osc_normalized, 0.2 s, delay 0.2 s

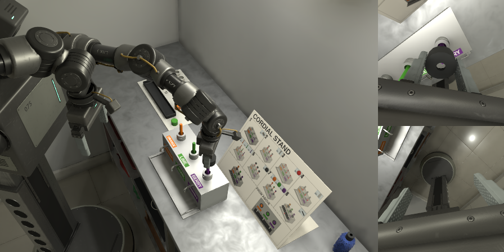R 380 -141 510, 0 0 -100, 0 -100 0, 110. L 662 70 223, 0 0 -100, -12 -99 0, 48. Base. Camera 752 -681 1171, -15 68 -72, 98 21 0

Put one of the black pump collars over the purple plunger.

[0.000, 0.000, 0.000, 0.000, 0.000, 0.000, -1.00, -0.003, -0.002, -0.104, 0.000, 0.000, 0.000, 0.37, 0.000, 0.000, 0.000]
